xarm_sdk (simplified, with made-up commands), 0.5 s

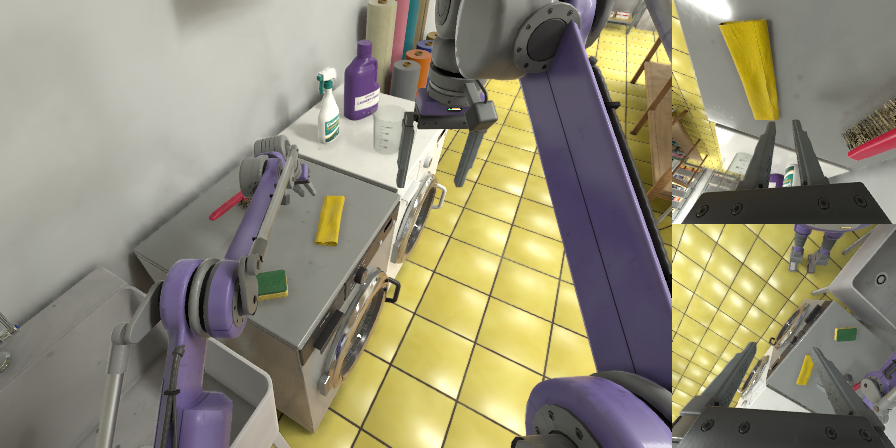R 449 -157 1268, 0 0 -100, 0 100 0, 80. L 781 67 949, 42 -25 -87, 12 97 -22, 24. Camera 36 -2 1609, 68 -1 -73, -2 -100 0
right.set_servo_cartesian([449.2, -156.9, 1268.2, 180.0, 0.1, -180.0])
right.set_gripper_position(850)
left.set_servo_cartesian([781.0, 67.3, 948.9, -166.1, 25.7, 179.1])
left.set_gripper_position(252)

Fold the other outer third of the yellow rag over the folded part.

right.set_servo_cartesian([449.6, -156.3, 1267.9, 180.0, 0.1, -180.0])
left.set_servo_cartesian([774.1, 63.8, 970.4, -168.6, 26.2, 178.0])
left.set_gripper_position(677)
